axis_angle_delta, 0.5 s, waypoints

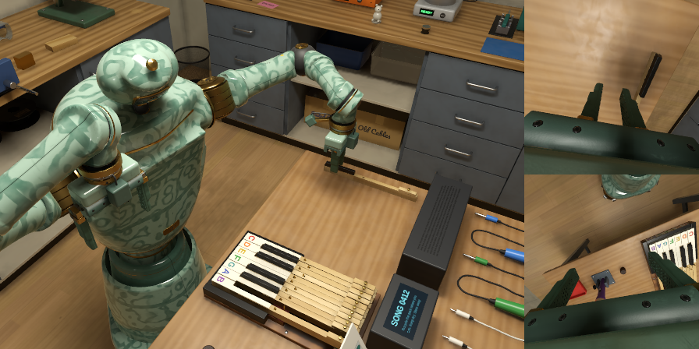R 345 -224 1106, 0 0 -100, 0 100 0, 110. L 447 386 904, 2 -1 -100, -18 98 -1, 28. Base. Camera 903 -476 1707, -49 57 -66, 77 64 -1

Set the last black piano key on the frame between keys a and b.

right rotation: -0.76 -0.65 0.01 0.1
left position: -1.4 7.7 -2.1; rotation: -0.80 0.49 0.35 0.1
base: 0.0 0.0 0.0
